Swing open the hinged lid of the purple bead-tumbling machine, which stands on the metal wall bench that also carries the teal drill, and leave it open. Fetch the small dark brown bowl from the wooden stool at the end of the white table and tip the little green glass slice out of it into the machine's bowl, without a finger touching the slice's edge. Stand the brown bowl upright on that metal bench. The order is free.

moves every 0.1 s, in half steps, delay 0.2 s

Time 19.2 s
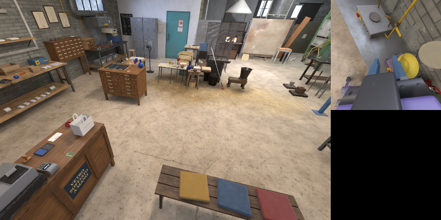C536 R349677015531572438452456424037e308591092

B501502539
B501502544
B501502548
B500502552
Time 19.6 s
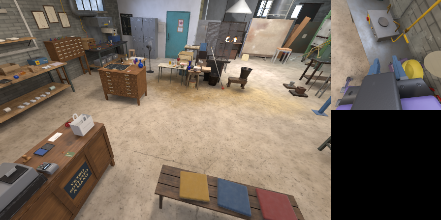C536 R363677021538572442461456419037e313591094

B500502555
B501502559
B501502563
B501503566
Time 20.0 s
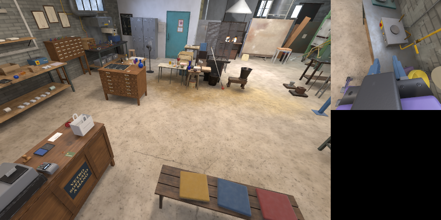C536 R381677034547572449474456414037e320591098

B501503570
B502503573
B501503575
B501503578
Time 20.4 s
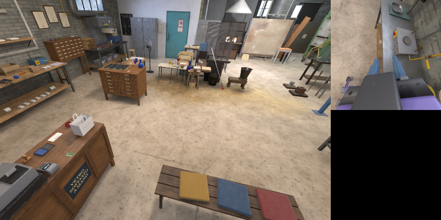C536 R401677054556572459492456411037e328591104

B501503580
B502503581
B502504583
B501504584
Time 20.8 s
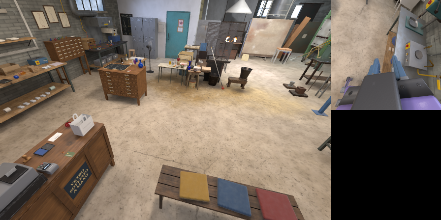C536 R418677081564572473513455411037e336591112

B501504585
B501503586
B501503587
B501503587
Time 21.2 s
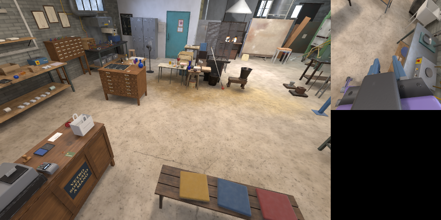C536 R430677115569572491535455418037e342591124

B502504586
B502504586
B501504585
B501504585
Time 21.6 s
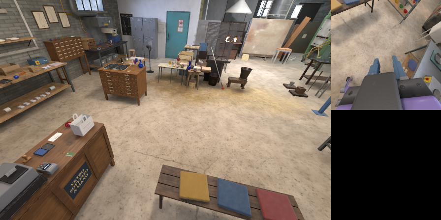C536 R432677151569572509556456430037e345591137

B501503583
B501503581
B501503579
B501503577
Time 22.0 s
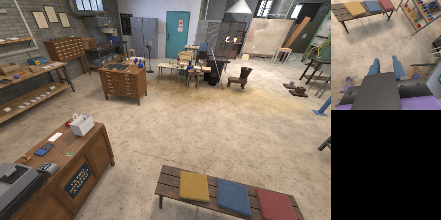C536 R425677186564572526572455446037e344591150

B501503575
B502503572
B502503569
B501503566
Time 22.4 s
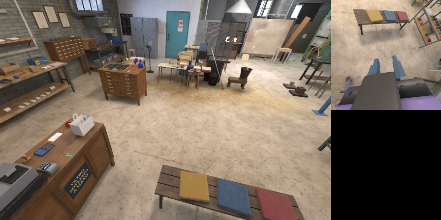C536 R411677214557572540582455464037e341591161

B501503563
B501502559
B501502555
B500502551
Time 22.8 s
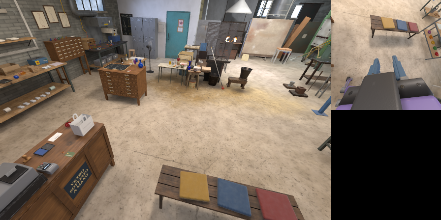C536 R395677236548572551587455481037e336591170

B500502547
B501502543
B501502538
B501501534
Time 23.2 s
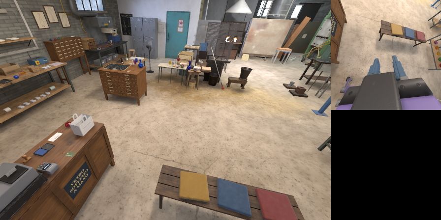C536 R379677250539572557589455494037e331591176

B500501529
B500501524
B500501519
B501500514
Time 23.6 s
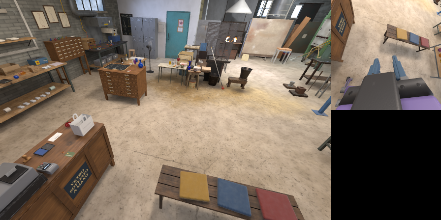C536 R368677258534572561590456503037e327591180

B500500509
B500500504
hold
hold
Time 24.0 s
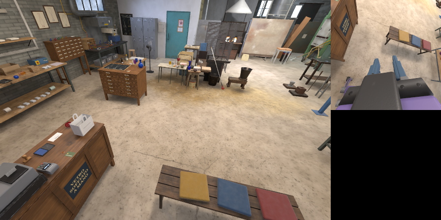C536 R364677261531572562589456507037e325591182

hold
E500489
E501471
E501458
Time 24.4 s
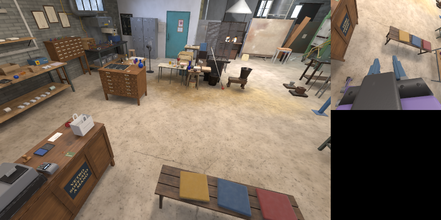C536 R364677260531572562589456507037e325591182

E501462
hold
hold
hold
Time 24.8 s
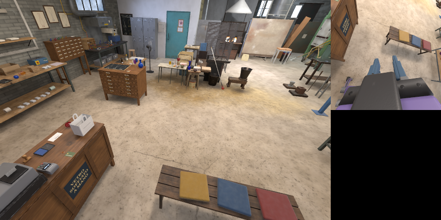C536 R364677260531572562589456507037e325591182

hold
hold
hold
hold
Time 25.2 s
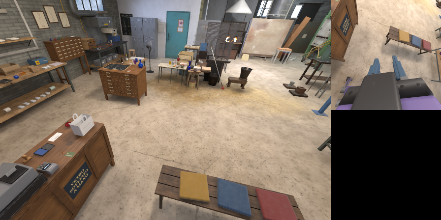C536 R364677260531572562589456507037e325591182

B502500500
B507499500
B513499500
B519499501
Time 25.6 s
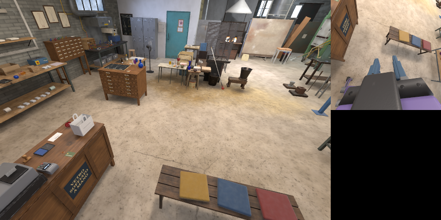C536 R364677261531572562589456507037e325591182

B525498501
B532498500
B538497500
B543497500
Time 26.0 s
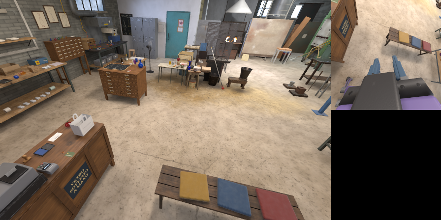C536 R367677269531572562589455507037e328591189

B548497500
B552497500
B556496501
B560496501
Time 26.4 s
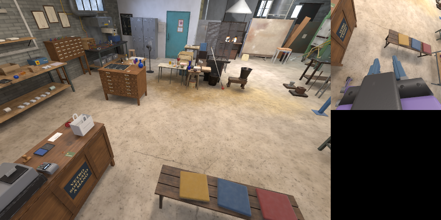C536 R373677288531572562589456507037e334591207

B564495500
B567495500
B570495500
B571495500
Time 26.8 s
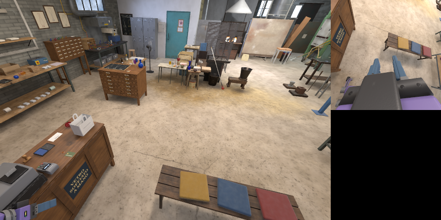C536 R381677313531572562589455507037e342591231

B572495501
B573495501
B574495500
B573495500
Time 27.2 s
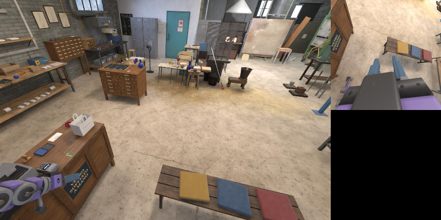C536 R391677343531572562589456507037e352591260

B573495501
B571495501
B569495500
B566495500
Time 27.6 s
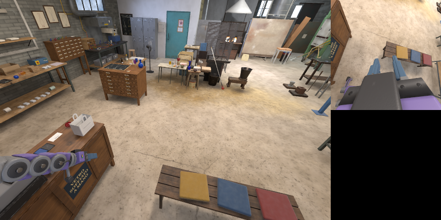C536 R401677374531572562589456507037e362591291

B563496500
B560496500
B556496500
B552496501
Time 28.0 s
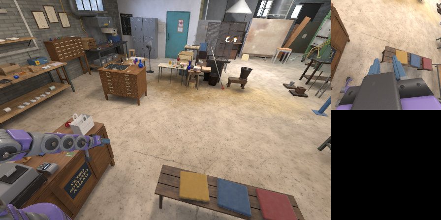C536 R410677401531572562589456507037e371591318

B548497501
B543497500
B536497500
B531498500
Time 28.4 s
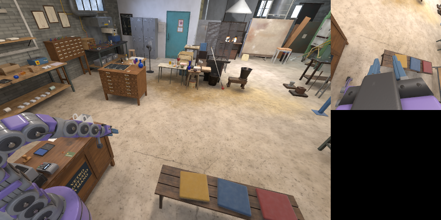C536 R417677422531572562589456507037e378591340

B525499500
B519499500
B513499500
B507499500
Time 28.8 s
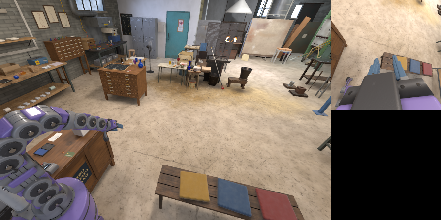C536 R421678434531572562589456507037e383591353

hold
B503500500
B508500500
B513500500
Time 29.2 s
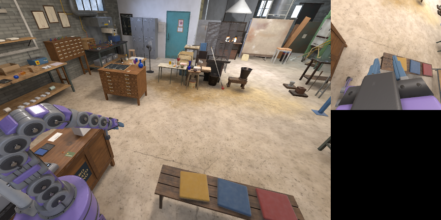C536 R422677436531572562589456507037e384591357

B517500500
B522500500
B526500501
B530500501
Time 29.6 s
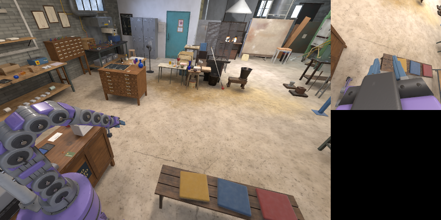C536 R423677442531572562589456507037e385591362

B534500500
B538500500
B542500500
B546500500
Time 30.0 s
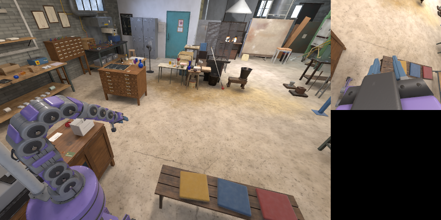C536 R427677455531572562589456507037e388591375

B549500500
B552500501
B555500501
B558500500
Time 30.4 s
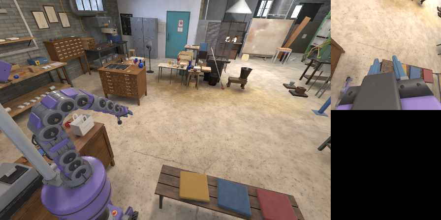C536 R432677475531572562589456507037e393591393

B561500500
B563500501
B565500501
B568500500
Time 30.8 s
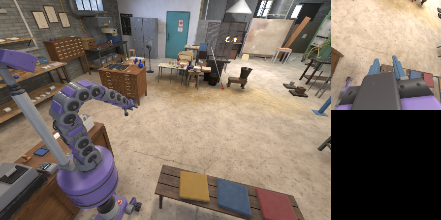C536 R438677500530572562589456508037e399591418

B569500500
B571500501
B573500501
B574500500
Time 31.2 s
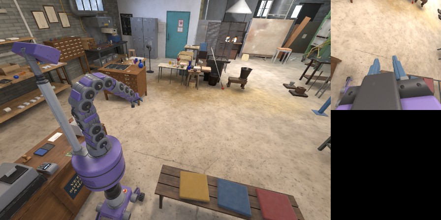C536 R445677529530572562589456508037e406591446

B574501500
B575501501
B576500501
B576500500
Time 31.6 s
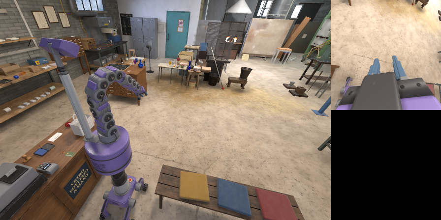C536 R452677560530572563589456508037e414591477

B576500500
B575500501
B575500501
B575500501
